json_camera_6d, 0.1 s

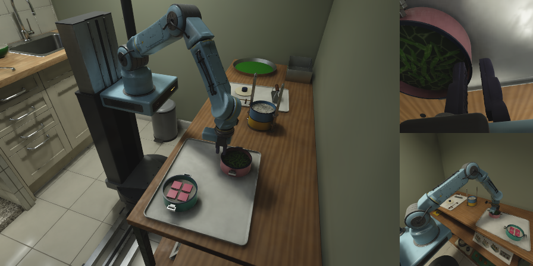R 87 69 872, 1 79 61, -95 -18 25, 14. Camera 659, 0 -79 -61
{"arm": {"position": [0.087, 0.069, 0.872], "rotation": [-0.312, 0.582, -0.751, -0.950, -0.183, 0.253], "gripper": 0.014}}

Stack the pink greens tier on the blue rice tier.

{"arm": {"position": [0.087, 0.080, 0.882], "rotation": [-0.307, 0.583, -0.752, -0.952, -0.180, 0.249], "gripper": 0.014}}
